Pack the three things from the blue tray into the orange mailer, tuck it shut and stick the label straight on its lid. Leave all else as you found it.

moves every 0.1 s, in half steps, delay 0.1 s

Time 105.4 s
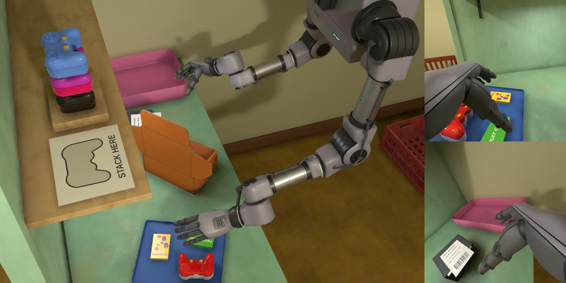C546 R473796614433567469462503592096t515488623i526605624m505606625r484606622l460602603e594754621 L485816469443576532579539547096t515512623i526395624m505394625r484394622l460398603e599756495

hold
Lm500502500
Lm500519499r501511501l500502501
Lm500544485r504542494l505524507
Lm500555462r505563467l511553495
Li500501500m500541456r503551447l512560467
Lm500518469r501522457l507538454
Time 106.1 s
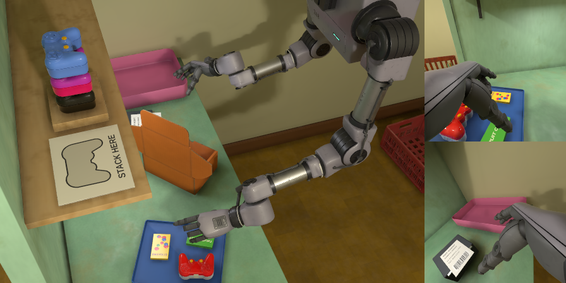C546 R473796614433567470462503592096t515488623i526605624m505606625r484606622l460602603e594754621 L485816469443576532579539547076t515512623i526395624m505447599r489450603l469439606e599756495

Lr500504479l502510466
Li500499500m500501494r500501493l499499485
Lm500500495r500500495l500499494
Rm500498500 Ll500500496
Rm500481499r501490501l500498501
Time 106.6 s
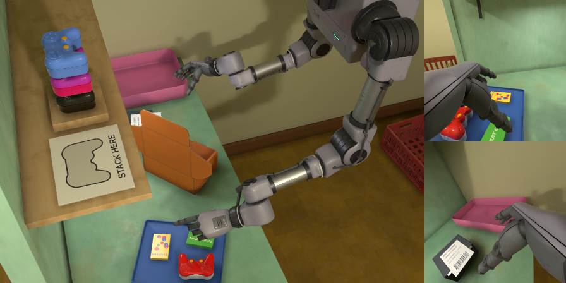C546 R473796614433567470462503592096t515488623i526605624m505606625r484606622l460602603e594754621 L485816469443576532579539547071t515512623i526395624m505457575r489461567l473462561e599756495

Rm500456485r504458494l505476507
Rm500445462r505437467l511447495
Ri500499500m500459456r503449447l512440467
Rm500482469r501478457l507462454
Rr500496479l502490466
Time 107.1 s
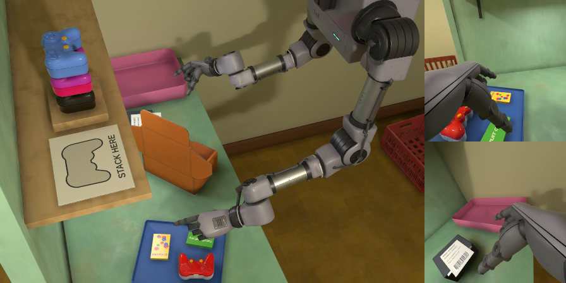C546 R473796614433567470462503592072t515488623i526604625m505545585r489540580l473540586e594754621 L485816469443576532579539547071t515512623i526395625m505457574r489460566l473462560e599756495

Ri500501500m500499494r500499493l499501485
Ri500499501m500500495r500500495l500501494
R492496504502500497500t500503501i499492501l500500496 L502492504494508501500t500497501i500504501
R478488511505500493500t500507501i499488501 L503478509485520504500t500493501i499507501
R460478519507500490500t500510501i499488500 L505462513477532509500t500490501i499510501
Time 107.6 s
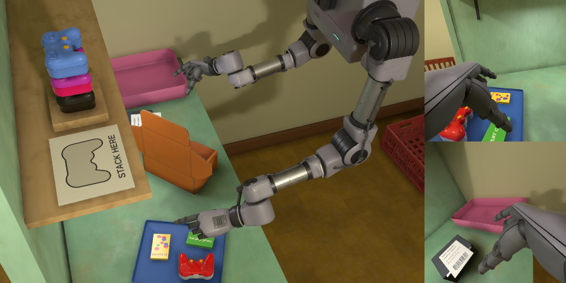C546 R472796615434569470462503592067t515489623i525599626m505543574r489540566l473538560e593754621 L485815470444577532581541543068t515511623i526398625m505457574r489460566l473462560e599756495

R449472525510500485500t500511501i500495500 L506452519472542512500t500489500i499510500
R440466531514498480500t500510500i500496500 L510448521469548517500t500490500i499510500
R433462534514498476500t500505500i500496500 L510448521468550519500t500490500i499510500
R431460537514498473500t500504500 L511448520468552522500t500489500i499510500
R431460537514498473500t500504500i500496500 L510448517470552523500t500488500i499510500
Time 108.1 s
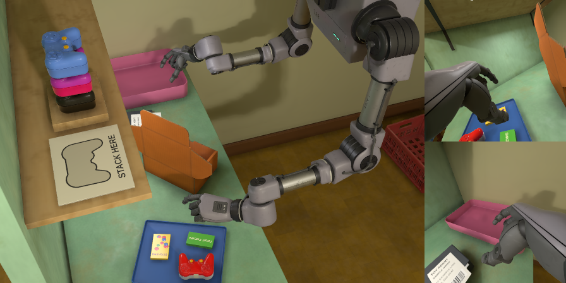C546 R457788623447581477461500592047t515503624i524588626m505543574r489540566l473538560e576756625 L488802475447578531582557496044t515494624i524414626m505457574r489460566l473462560e604756488

R432458536514496473500t500510500i499490500m500500498r500500497l500500498 L510450517470552523500t500488500i499511500
R436460534511496474500t499500500i500499500m500500501r500500499l500499500 L512452518471550524500t500490500i499511500
R440462534510498475500t500498500i500503500m500500501r500500501l500500501 L514452519471550524500t500492500i500505500
R448468530509498477500l500500501 L513454516473550525500t500494500i500505500
R456472526508496481500r500500501 L513454516472550527500t500499500i499507499
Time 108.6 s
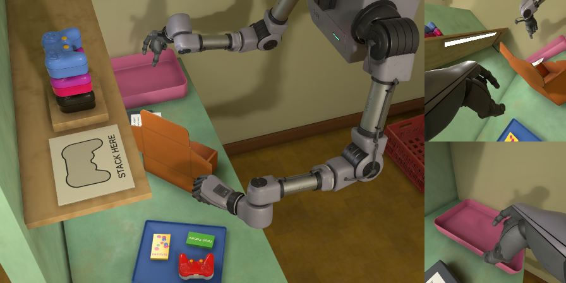C546 R441778633468594485458501591043t515506625i524586626m505543574r489540566l473537560e549751628 L491789480445576534554564445021t515479624i523428626m505457574r489460566l473462560e603753478

R464476521506498485500i500501500 L511454515472550527500t501487497i499519495m500500498r500500498l500500498
R478484514504498491500 L513456516473550525500t500499500i500501500m500500501r500499500l500501500
R489492505 L513456513475550526500m500500501l500500501
L515456513475550526500t499505501r500500501l500500501
L514456512474550528500
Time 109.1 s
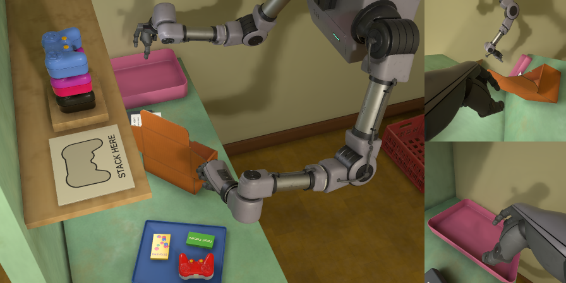C546 R435774637478597487456502590045t515505625i524587626m505543574r489540566l473537560e536746628 L494777484443571541506553416014t515475624i522434625m505457574r489459566l473463560e596750472

L511456512476548527500i500499500
L511460512477546526500
L509466511480540522500
L506472509486532517500
L504482505490522510500
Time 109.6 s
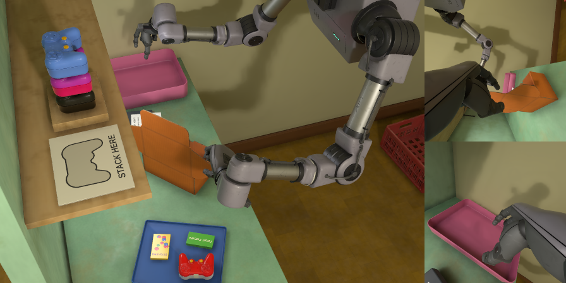C546 R435774637478597488456501590045t515505625i524587626m505543574r489540566l473537560e536746628 L497766488445567549460530413016t515476624i522432626m505457574r489460566l473463560e587748471

hold
hold
L500500500
B500500503
B500500510
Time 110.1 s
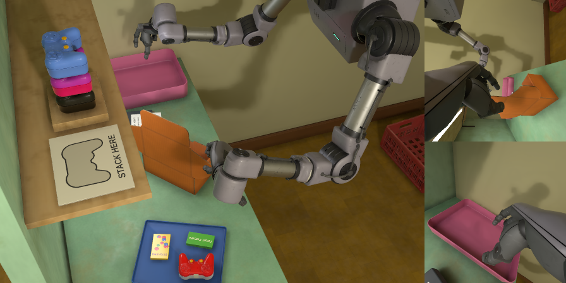C546 R435774637478597488456501590045t515505625i524587626m505543574r489540566l473537560e536746628 L498765488446567551454527415016t515476624i522432626m505457574r489460566l473463560e584747471

B499500520
B499500530
B499501540
B499501548
B499501556
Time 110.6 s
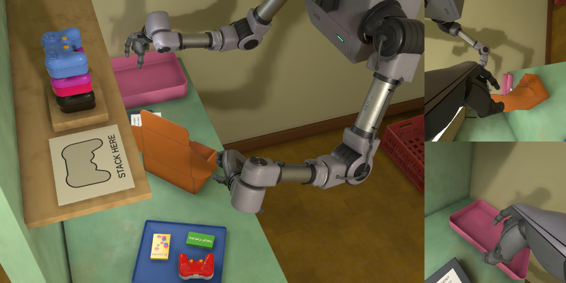C546 R428774619479597485447501585045t515505625i524587626m505543574r489540566l473537560e531746622 L506765478441567545463527411016t515476624i522432626m505457574r489460566l473463560e592747470

B498501563
B498501569
B498500574
B498500579
B498501581
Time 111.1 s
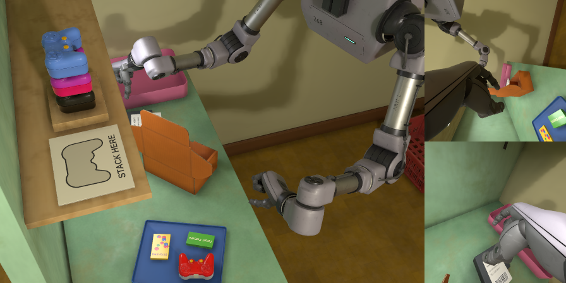C546 R419774573484597481427501569045t515505625i524587626m505543574r489540566l473537560e519746603 L531765457432567528486527405016t515476624i522432626m505457574r489460566l473463560e615747470

B498501581
B498501581
B498501579
B498501577
B498501570
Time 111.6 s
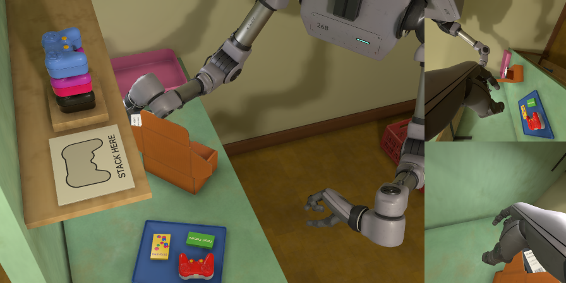C546 R425774518490597477410501544045t515505625i524587626m505543574r489540566l473537560e511746576 L566765440426567507516527405016t515476624i522432626m505457574r489460566l473463560e642747479

B498501566
B498501559
B499501551
B499500543
B499500534
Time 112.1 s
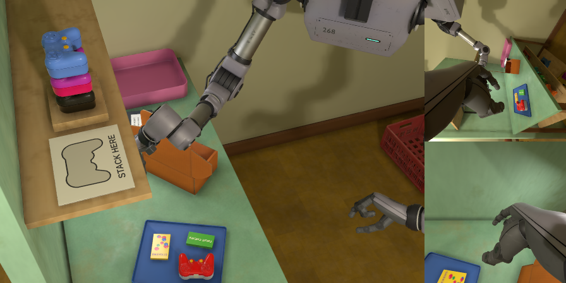C546 R440774480496597475403501522045t515505625i524587626m505543574r489540566l473537560e511746554 L595765436427567490537527411016t515476624i522432626m505457574r489460566l473463560e661747491

B499500524
R499500502 B500500515
hold
hold
hold
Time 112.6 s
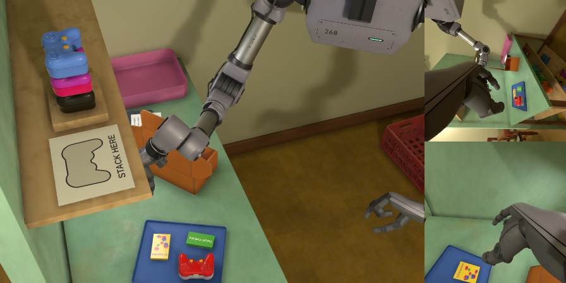C546 R445774470497597475401501516045t515505625i524587626m505543574r489540566l473537560e511746547 L603765435427567485542527413016t515476624i522432626m505457574r489460566l473463560e667747496

hold
hold
R500502500 L500502500
R500514500e500514500 L500514500e500514500
R500530500e500530500 L500530500e500532500
R502542501e500542500 L500542500e500542500
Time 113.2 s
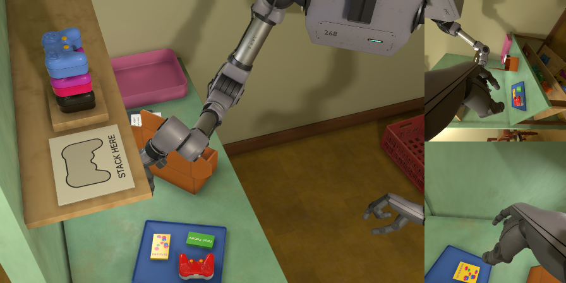C546 R445776470497597475401501516045t515505625i524587626m505543574r489540566l473537560e511747548 L603767435427567485542527413016t515476624i522432626m505457574r489460566l473463560e666748496

R500544500e500544500 L500544500e500544500
R500536500e498540499 L500536500e500540500
R500520500e498524499 L500520500e500524500
hold
hold
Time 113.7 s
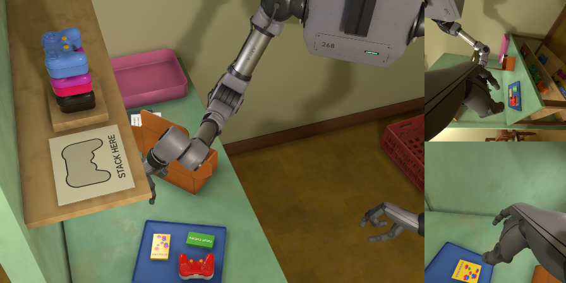C546 R445785470497597475401501516045t515505625i524587626m505543574r489540566l473537560e511757548 L603775435427567485542527413016t515476624i522432626m505457574r489460566l473463560e666758496

hold
hold
R512530496
R525562493
R538592490
R544606489500502500500
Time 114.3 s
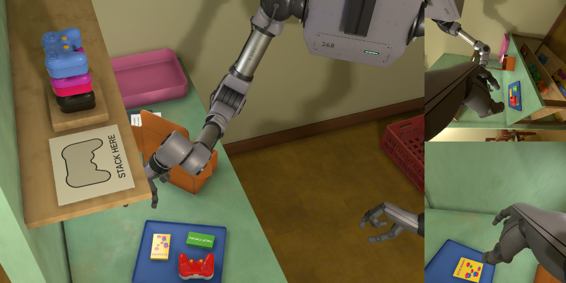C546 R447791469497597475401502516045t515505625i524587626m505543574r489540566l473537560e515759547 L603775435427567485542527413016t515476624i522432626m505457574r489460566l473463560e666758496

R544610489
R541600489
R530584492
R520568492
R508536496
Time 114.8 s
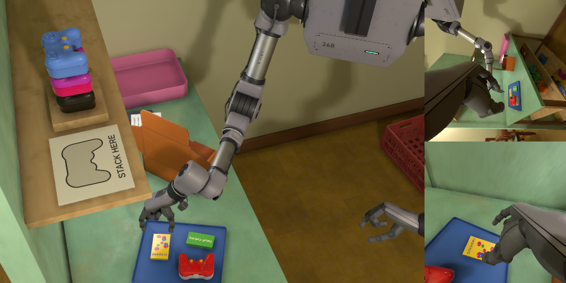C546 R459819466497597475401502517045t515505625i524587626m505543574r489540566l473537560e527762543 L603775435428567485542527413016t515476624i522432626m505457574r489460566l473463560e666758496

hold
R500500500
hold
R500504500
R498520496
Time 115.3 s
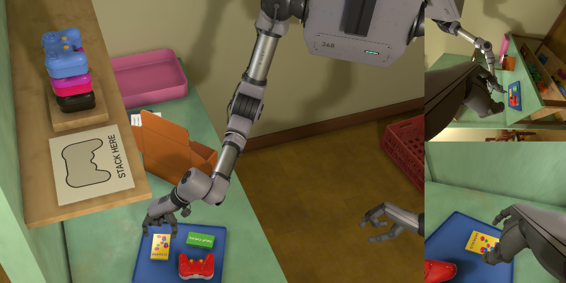C546 R459823466497597475401502517045t515505625i524587626m505543574r489540566l473537560e527762543 L603775435427567485542527413016t515476624i522432626m505457574r489460566l473463560e666758496

R498540492
R500548490501500498500
R498546492
R497538493
R499528494
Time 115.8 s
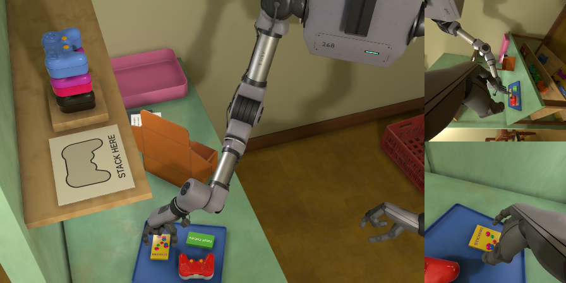C546 R459833464498597475401502517045t515505625i524587626m505543574r489540566l473537560e527760537 L603775435427567485542527413016t515476624i522432626m505457574r489460566l473463560e666758496

R501516498
hold
hold
Ri500499500
Rt500503500i500495500
Rt500507500i499492500
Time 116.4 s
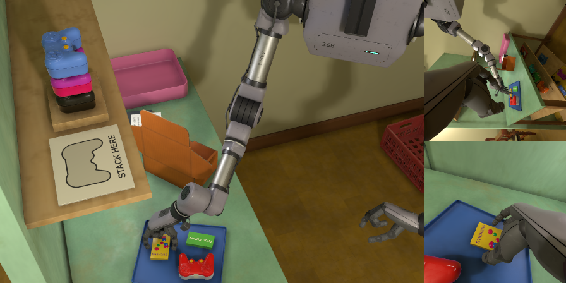C546 R459836463498597475401502517044t515505625i524587626m505543574r489540566l473537560e526758534 L603775435427567485542527413016t515476624i522432626m505457574r489460566l473463560e666758496

Rt500510500i499490500
Rt500509500i500495500
Rt500507500i500495500
Rt500499500m500500499r500500499
R500502500t500503500i499491499m500500497r500500497l500500498
Rt501505499
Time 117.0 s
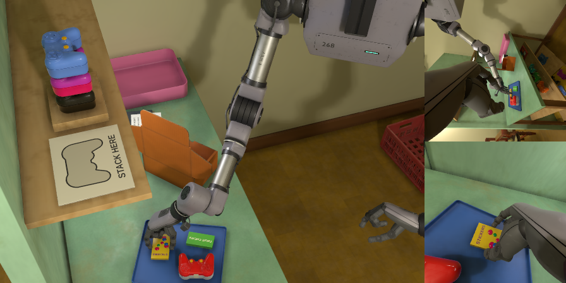C546 R459836463498597475401502517033t515513625i523579626m505544574r489540566l473537560e526758534 L603775435427567485542527413016t515476624i522432626m505457574r489460566l473463560e666758496

Rt501509499i499491499m500500497r500500497l500500497
R500498500t501510499i499491499m500500497r500500497
R500480500m500500497r500500497l500500498
R502460501m500500497r500500497l500500498
R509438504499500504500m500500497r500501497l500500498
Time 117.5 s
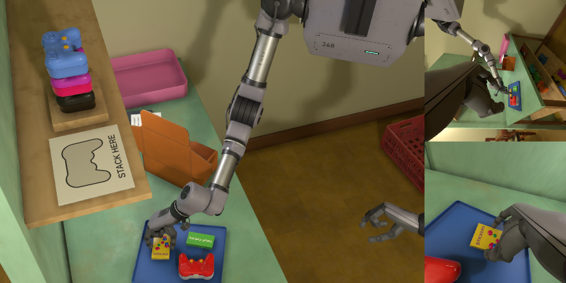C546 R459834463498597475401502517033t514512624i523577626m505544569r489540561l473538556e526759535 L603775435427567485542527413016t515476624i522432626m505457574r489460566l473463560e666758496

R519424511500498507500
R540412523497494512500m500500497r500501498l500501498
R558404535492490519500
R569404545488488521500t502509499m500500497r500501498l500501498
R571402549483486522500
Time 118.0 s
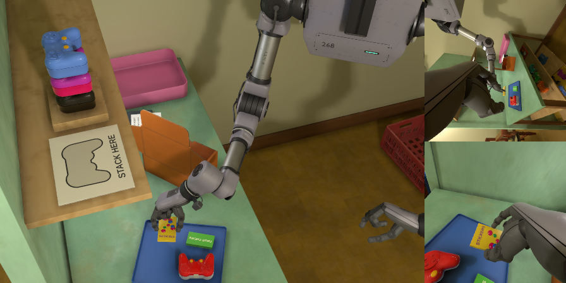C546 R466813468490596472401493513033t514512624i523577626m505544565r488541558l473538553e534765551 L603775435427567486542527413016t515476624i522432626m505457574r489460566l473463560e666758496

R568404554479484520500
R569406559478482519500i499490498m500501499r500501499l500501499
R567410565476482517500
R564416573474482516500
R561426588477484513500
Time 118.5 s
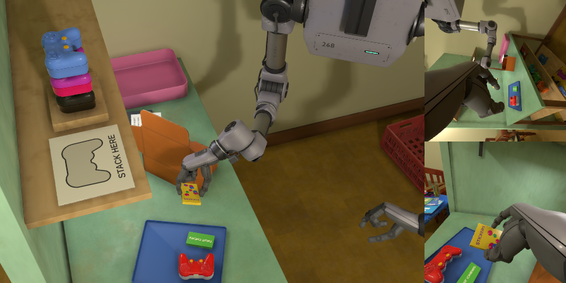C546 R485787482479586453403477502033t515512624i523576626m505544563r488543556l472539551e554767577 L603775435427567486542527413016t515476624i522432626m505457574r489460566l473463560e666758496

R558438600480488508500
R546460609486494503500
R535482619495500497500
R515510624507508490500
R496532619513516485500
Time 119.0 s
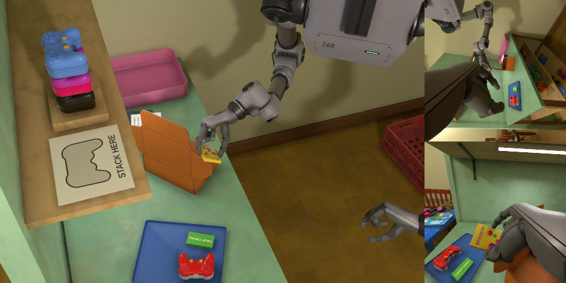C546 R498773509479577440404472498033t515512624i523576625m505545563r488543555l472540551e569754611 L603775435427567486542527413016t515476624i522432626m505457574r489460566l473463560e666758496

R473552603518522481500
R456568589523524477500
R438580569526526476500
R424586550527526478500
R418588531526526476500
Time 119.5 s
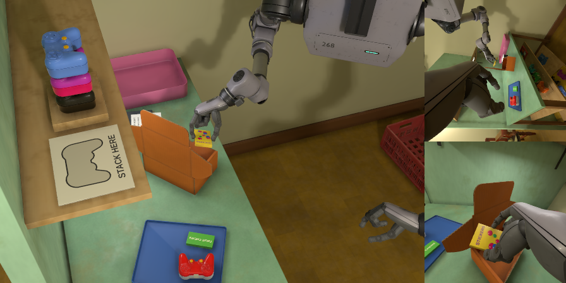C546 R490788537484589458401489513033t515512624i523576625m505545563r488543555l472540551e544739632 L603776435427567486542527413016t515476624i522432626m505457574r489460566l473463560e666758496

R423584517522524479500
R438574509516518484500
R460560502510512490500
R480536501
hold
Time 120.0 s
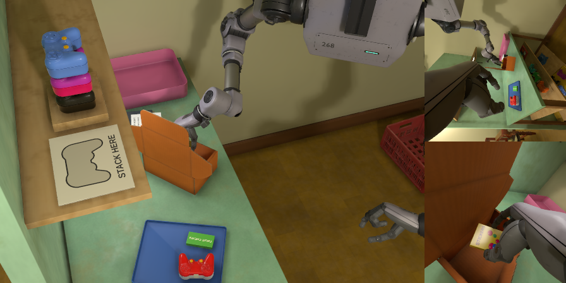C546 R473809542494597475405502530033t515512624i523576625m505545563r488543555l472540551e522742623 L603775435427567485542527413016t515476624i522432626m505457574r489460566l473463560e666758496

hold
hold
R501530498
R501562498
R503578499
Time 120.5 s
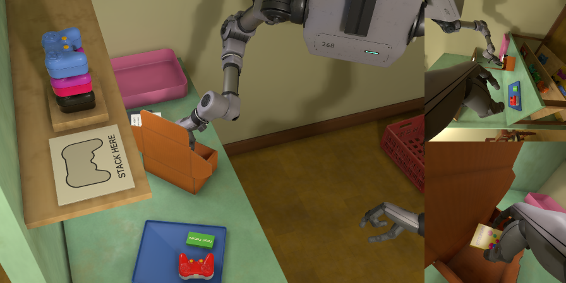C546 R472813542494597475405502530033t515512624i523576625m505545563r488543555l472540551e523744622 L602776435427567485542527413016t515476624i522432626m505457574r489460566l473463560e666758496

R500580500
R500570500
R502554501
R502540501
R500528500
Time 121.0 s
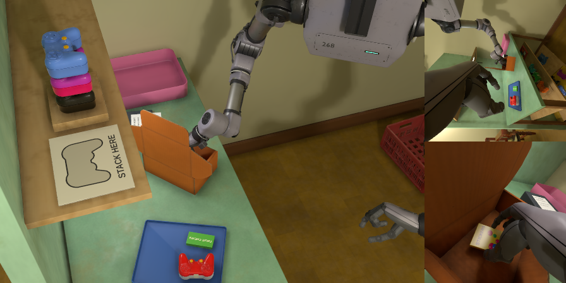C546 R473832542494597475405502530033t515512624i523576625m505545563r488543555l472540551e532753614 L603775435427567485542527413016t515476624i522432626m505457574r489460566l473463560e666758496

hold
hold
R500500500
hold
R500500500t501507500i500494499
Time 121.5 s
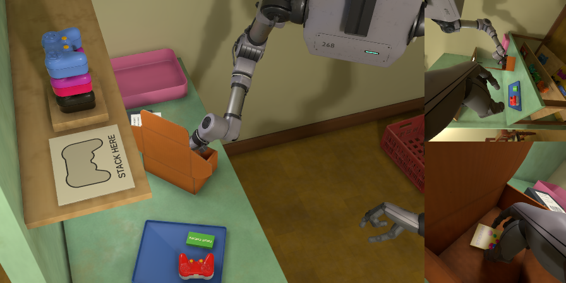C546 R473836542494597475405502530033t515512624i523576625m505545563r488543555l472540551e534754612 L603775435427567485542527413016t515476624i522432626m505457574r489460566l473463560e666758496

Rt500502500i500498500
Rt500499500i500501500
hold
Rt500499500
Rt500499500i500501500
Rt500497500i500503500
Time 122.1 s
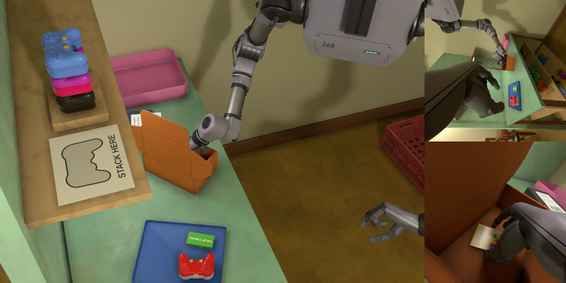C546 R473836542494597475405502530036t515510624i523578626m505545563r488543555l472540551e534754612 L603775435427567485542527413016t515476624i522432626m505457574r489460566l473463560e666758496

Rt500496500i500507500m500499503r500499503l500499502
Rt500498500m500499507r500499505l500499504
Rt501500500m500498507r500499506l500499505
Rt500501500m500500506r500499506l500499505
Rt500501500m500500505r500499505l500499504
R500496500r500499504
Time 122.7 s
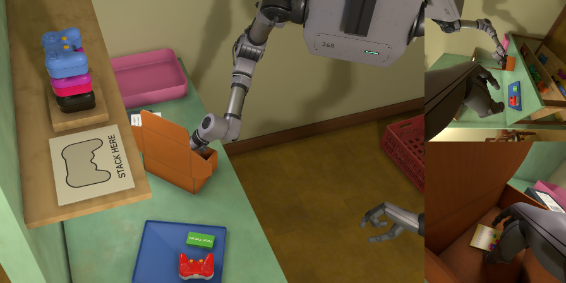C546 R473836542494597475405502530041t515508624i524584626m505543570r489541562l473538557e533754612 L603775435427567485542527413016t515476624i522432626m505457574r489460566l473463560e666758496

R500474500
R500446500m500500501l500500501
R508422496502494504500
R521406490504484508500
R542396485506472516500
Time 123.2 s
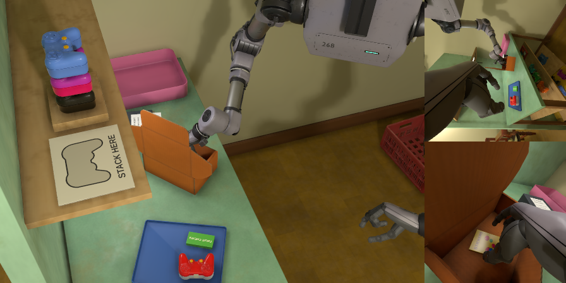C546 R473825541494597476404501529040t515508624i524584626m505543574r489540566l473538559e531751617 L603775435427567485542527413016t515476624i522432626m505457574r489460566l473463560e666758496

R558396482504464522500
R571394478500460524500
R572394472496458524500
R569396463494454523500
R564406452494452523500
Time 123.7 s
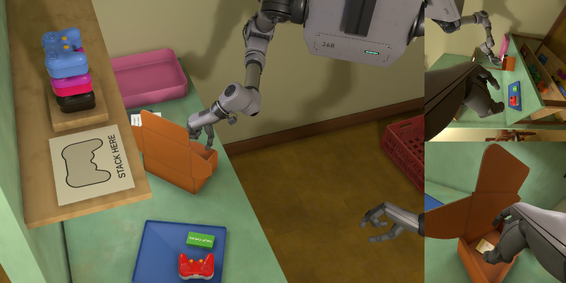C546 R488797536483595474402482497040t515508624i524584626m505543574r489540566l473538560e545745627 L603775435427567486542527413016t515476624i522432626m505457574r489460566l473463560e666758496

R554426435496450524500 L500500500
R547450418499448526500
R530484399504450527500
R518514389509454526500
R504538384516460523500
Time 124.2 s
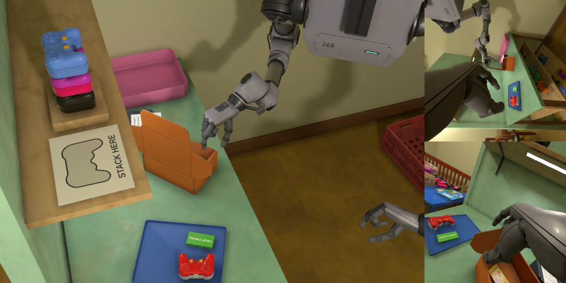C546 R501781518477591465418462456040t515508624i524584626m505543574r489540566l473538560e566749619 L603776435427567485542527413016t515476624i522432626m505457574r489460566l473463560e666758496

R497556384522466520500
R490570387530470520500
R486578396535472519500
R483588401541472521500
R482588413546474522500
